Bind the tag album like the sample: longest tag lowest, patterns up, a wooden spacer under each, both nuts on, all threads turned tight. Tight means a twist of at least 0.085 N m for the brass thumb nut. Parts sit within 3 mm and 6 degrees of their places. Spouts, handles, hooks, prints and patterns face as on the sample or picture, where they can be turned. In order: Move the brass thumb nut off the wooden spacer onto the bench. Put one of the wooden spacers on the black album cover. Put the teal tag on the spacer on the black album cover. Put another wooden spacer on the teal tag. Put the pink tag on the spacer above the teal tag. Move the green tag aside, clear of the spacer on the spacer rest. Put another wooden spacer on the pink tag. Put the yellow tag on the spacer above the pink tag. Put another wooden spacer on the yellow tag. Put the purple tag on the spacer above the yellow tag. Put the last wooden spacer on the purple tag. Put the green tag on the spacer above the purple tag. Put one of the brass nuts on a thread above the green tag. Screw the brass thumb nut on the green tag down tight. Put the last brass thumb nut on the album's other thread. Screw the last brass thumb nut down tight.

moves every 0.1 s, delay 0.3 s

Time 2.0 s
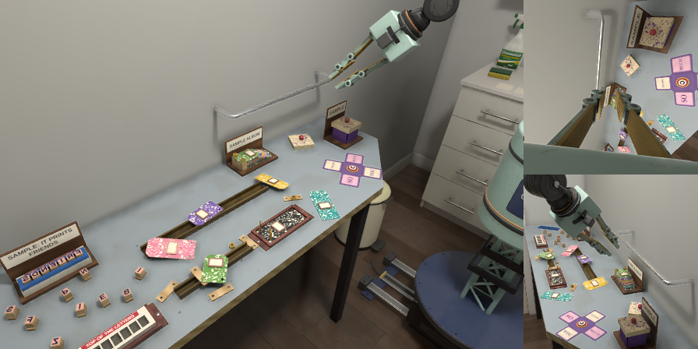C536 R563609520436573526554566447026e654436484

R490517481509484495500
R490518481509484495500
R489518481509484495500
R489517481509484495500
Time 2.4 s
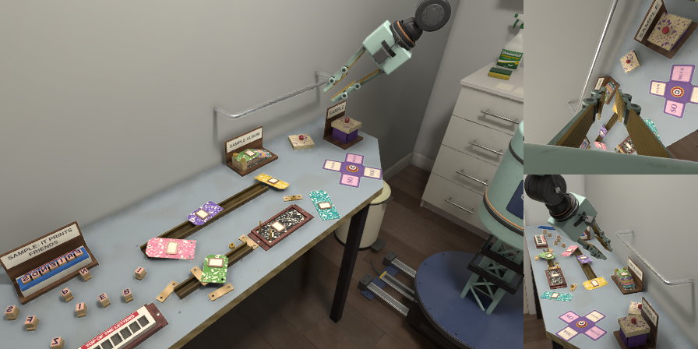C536 R558616512438575521569566471026e646440483

R489517481509484495500
R489517481509483495500
R489517481509483496500
R490517482508484496500
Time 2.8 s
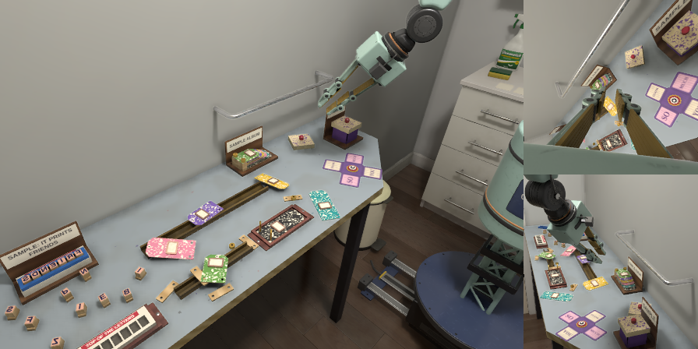C536 R553625503439578517579562501026e635445480

R489518481508484496500
R489518481509483496500
R490517481509483497500
R489517481509484497500
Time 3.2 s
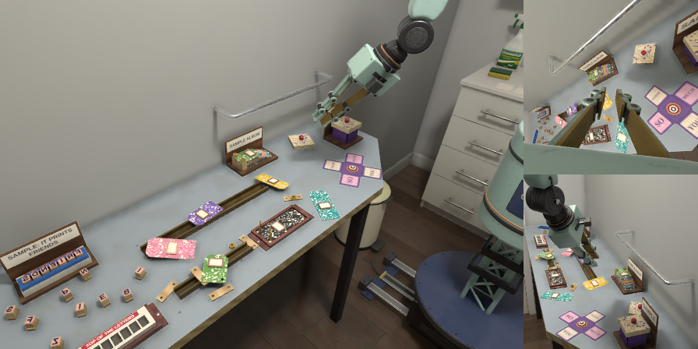C536 R549631497441579514580555524026e628449478

R489517482508484497500
R489518481508483497500
R490517481509483497500
R489517481509483498500
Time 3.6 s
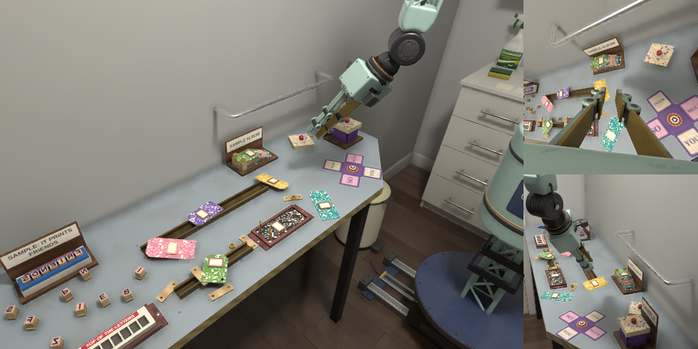C536 R543640488442581510572545553026e618456474

R489517481509483498500
R490518482508484498500
R490517481508484498500
R489517481509483498500
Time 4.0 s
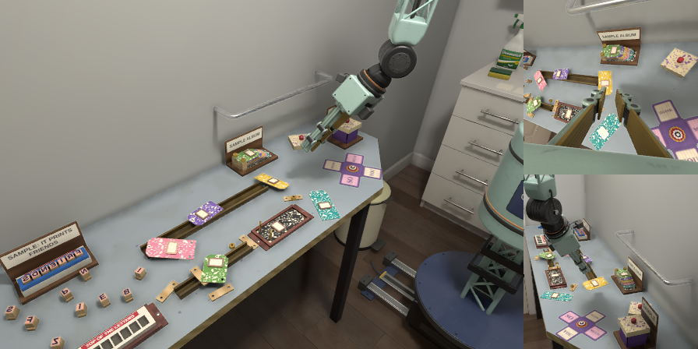C536 R538647480444582508558533575026e611462470

R489517481509483499500
R490518481508483499500
R489517481508484499500
R489517482508484499500
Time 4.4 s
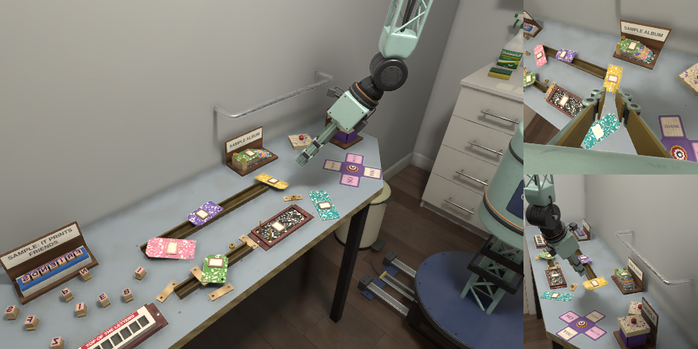C536 R534654473445583505541522588026e605467467

R489517481508484499500
R489517482508484499500
R492516484507486500500
R494514489505490500500
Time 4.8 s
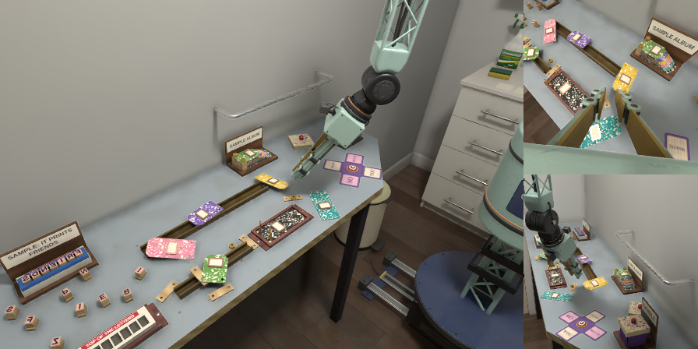C536 R529662464446584502517508598026e597475461

R497510495502495500500
R499506498
R500502500500500500500
R500501500
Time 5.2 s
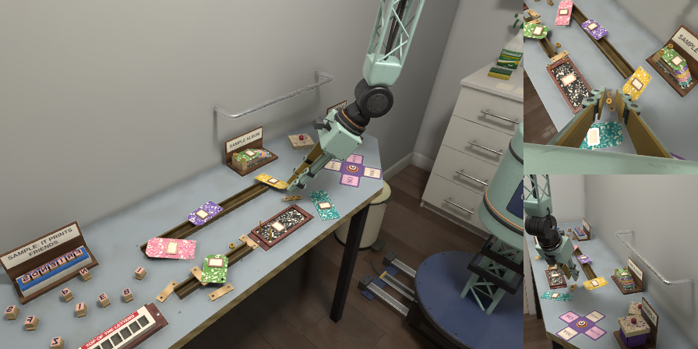C536 R526668459446584501502500600026e593479458

hold
hold
R500501500
R501504500
R501509500
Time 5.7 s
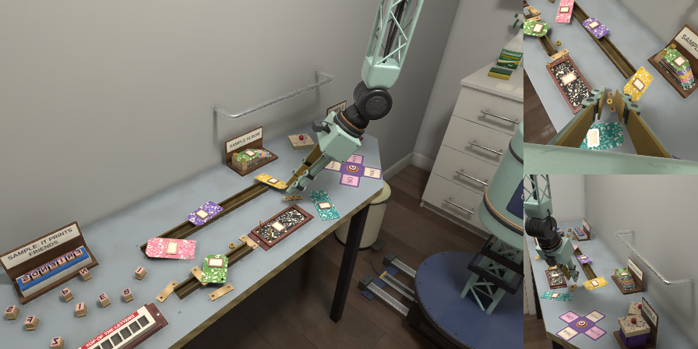C536 R526669459446584501501499600026e592481458

R501514501
R501516501499500500500
R500512500
R500507500
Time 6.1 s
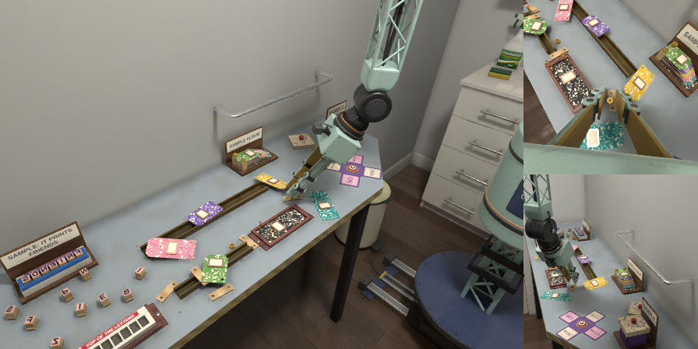C536 R526672459446584501501500600026e590484458

hold
hold
hold
R500500500500499500485
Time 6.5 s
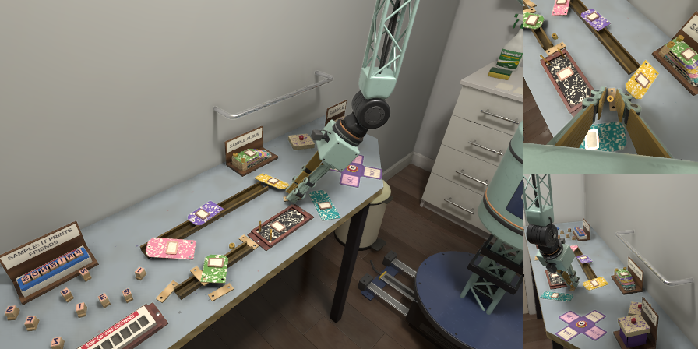C536 R527676459446584500501500600026e587487458

hold
R500500500500500500500
R500500500500500500493
hold
hold
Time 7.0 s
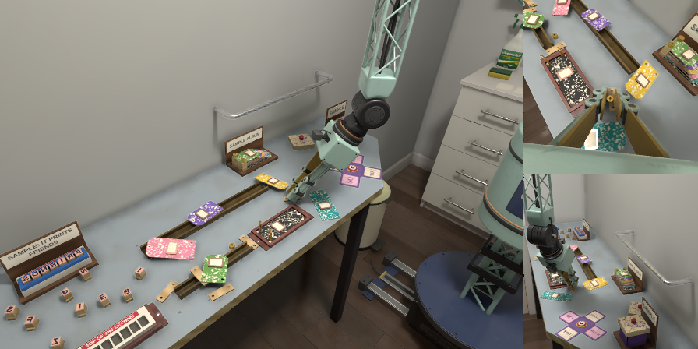C536 R527676459446584500501500600015e587487459

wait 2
R500497500
R500493500
R498488499500500501500
R494486498
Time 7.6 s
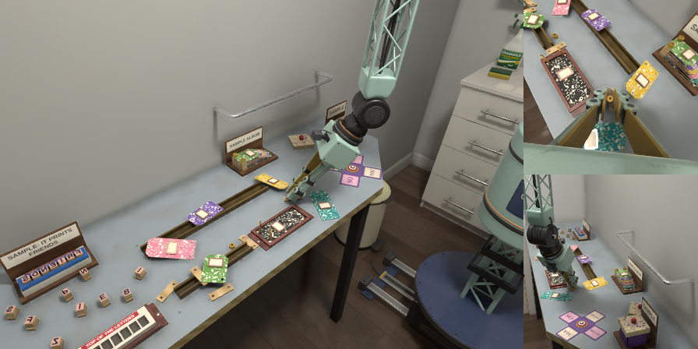C536 R527676459446584500501500600015e588487459

R483491495
R473498492
R466504490
R468504490
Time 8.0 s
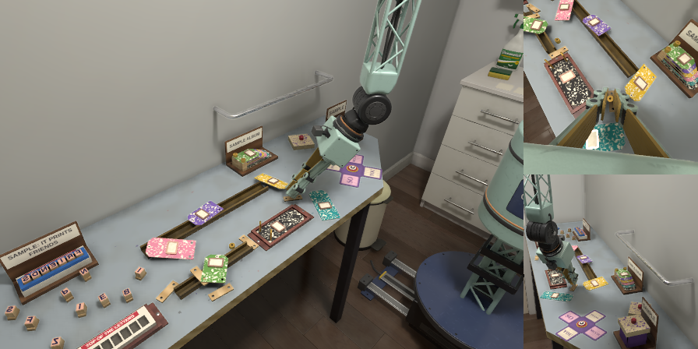C536 R525671459445584500501500600015e590484458

R477503492500500500500
R488503495
R496503499
R499506500
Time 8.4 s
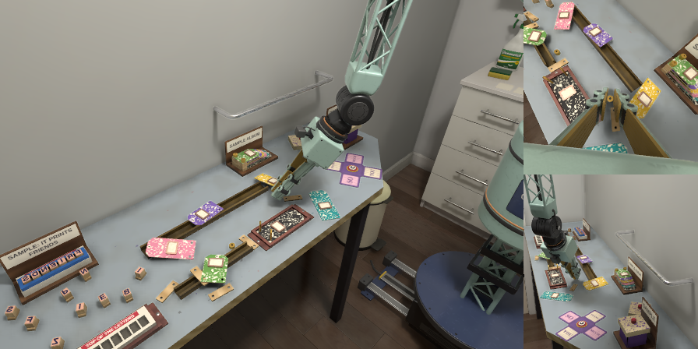C536 R513672456446584500501500600015e588486455

R500508501
R501508500
R500507500
R500505500
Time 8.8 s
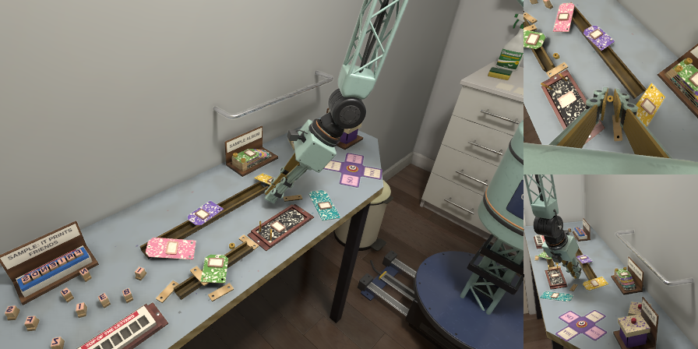C536 R510674454446584500501500600015e586489455

R500503500
hold
hold
R500500500500500500510
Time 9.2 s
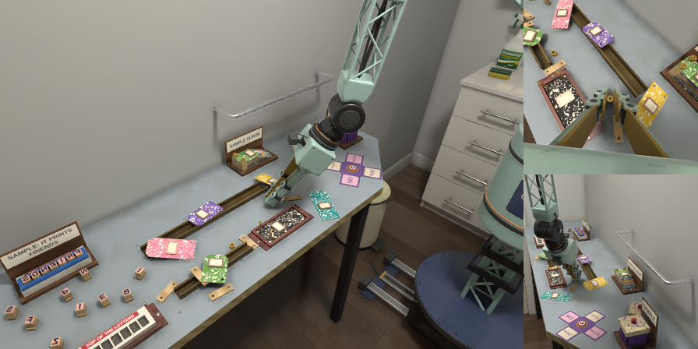C536 R510677454446584500501500600015e585491455

R500500500500500500508
hold
hold
hold
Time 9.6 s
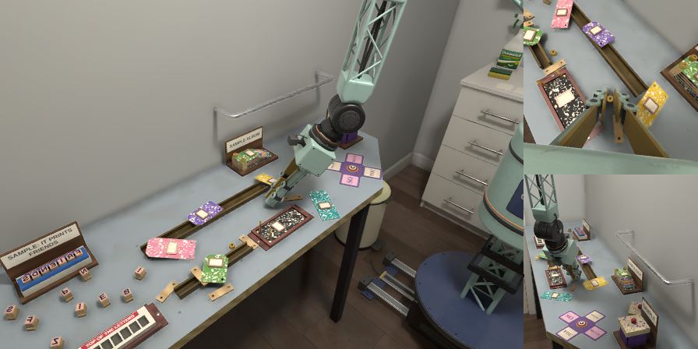C536 R510677454446584500501500600023e585491455

hold
R500498500
R500496500
R502492501
R505489502500498501507
R514489506501495501500
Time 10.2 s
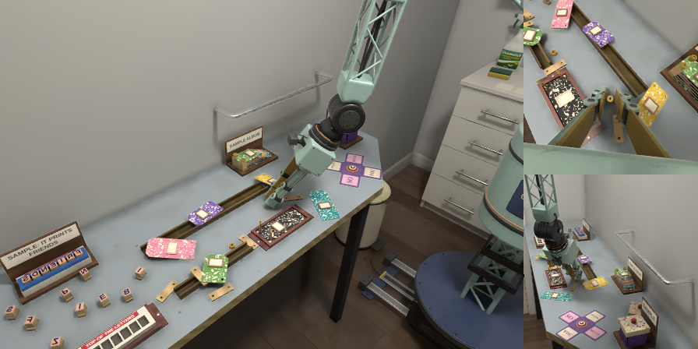C536 R510676454446584500501500600023e585490455

R523491510501491500500
R529494513500489500500
R530496514499489500500
R523500510499491499500
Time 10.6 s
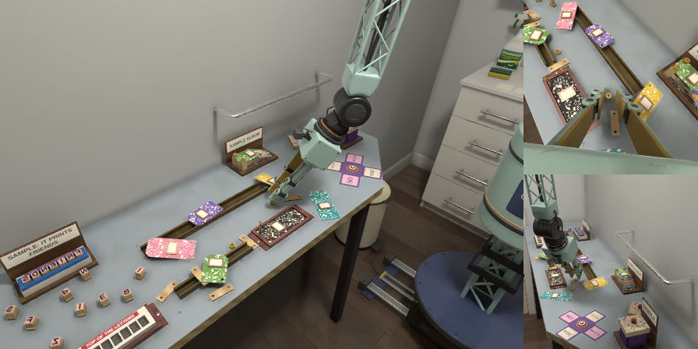C536 R515672457446584498494499600030e588486458

R514502506499494499500
R506504502
R502503501
hold
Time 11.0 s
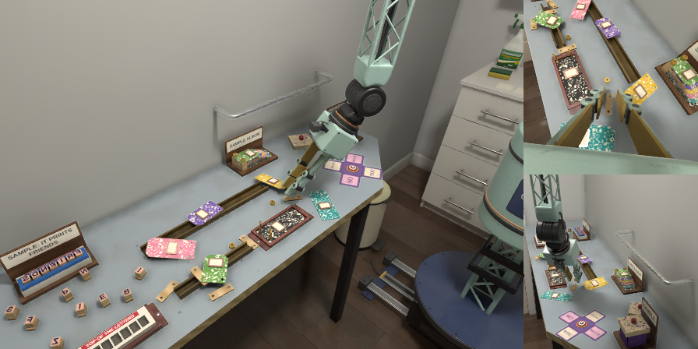C536 R525671461446584490481499598030e590483467

hold
hold
R499503500
R499506500
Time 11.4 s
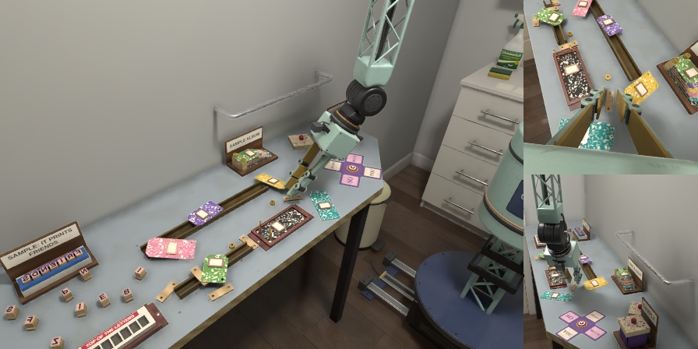C536 R526672461447584490481500598030e590484468

R500510500500500499500
R501511500
R500510500
R500506500
R500502500
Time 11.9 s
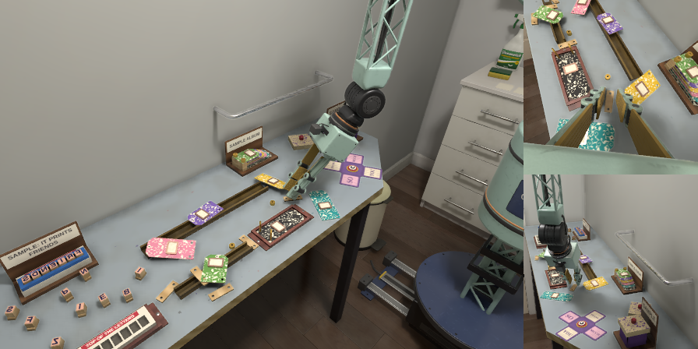C536 R525674461447584490481500598030e589486468

hold
R500500500500500500487
hold
hold
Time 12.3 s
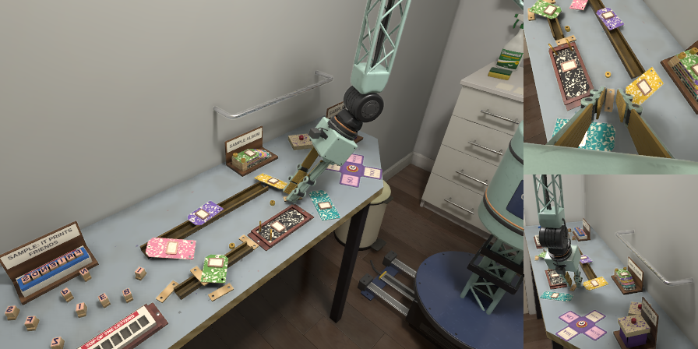C536 R525677461448584490481500598030e587488468

hold
hold
R500500500500500500494
hold
hold
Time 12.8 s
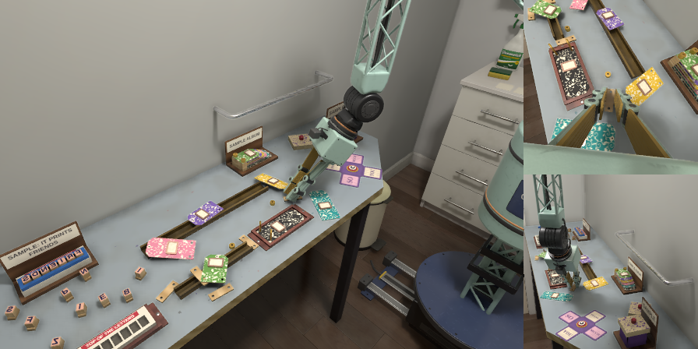C536 R526677461447584490481500598020e587488468

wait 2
R500497500
R500493499
R499487498501501501500
R497483495501503502500
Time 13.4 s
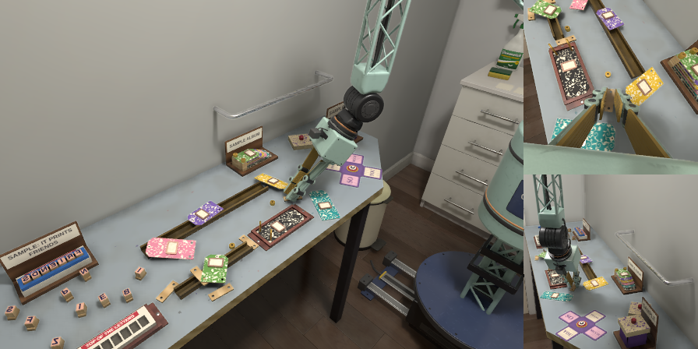C536 R525676461447584490481500598020e587488468

R494485488503507502500
R490490482505510503500
R487494477506512503500
R487494476506513503500
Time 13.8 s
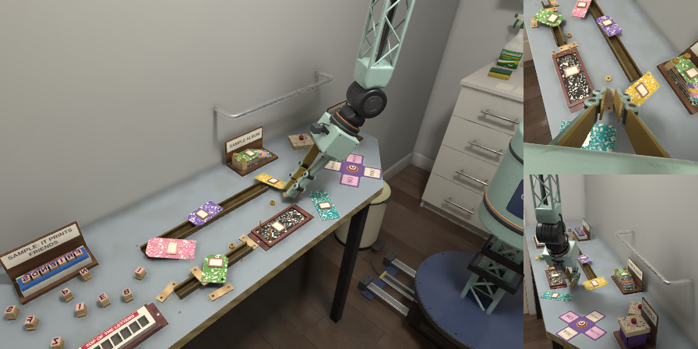C536 R524670459445583493485499599020e590483463

R487494475506513503500
R488494476506514503500
R488494477506515503500
R488494476505515503500
